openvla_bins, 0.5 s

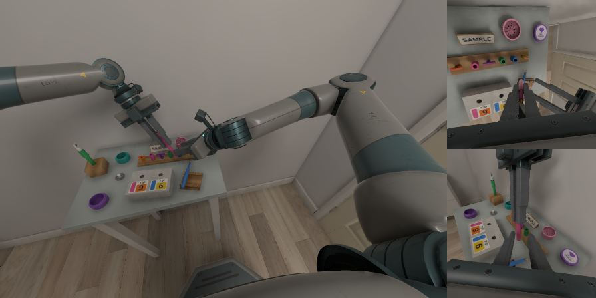R -162 -1 566, -75 16 64, 44 -59 67, 32. L -217 -22 562, 43 73 54, 89 -46 -9, 12. Base. Camera 529, 0 -69 -72

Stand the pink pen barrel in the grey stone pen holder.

130 144 129 87 183 146 65 100 148 112 140 104 150 0 128 128 128
